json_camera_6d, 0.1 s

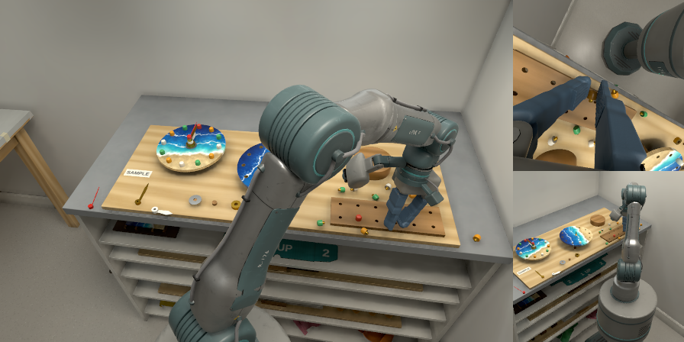R 327 125 873, -12 82 56, -99 -3 -15, 14. Base. Camera 789, -5 -71 -71
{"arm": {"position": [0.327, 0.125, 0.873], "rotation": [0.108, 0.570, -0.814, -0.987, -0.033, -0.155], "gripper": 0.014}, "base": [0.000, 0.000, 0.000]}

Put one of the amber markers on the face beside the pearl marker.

{"arm": {"position": [0.271, 0.100, 0.881], "rotation": [0.283, 0.344, -0.895, -0.958, 0.142, -0.248], "gripper": 0.011}, "base": [0.000, 0.000, 0.000]}
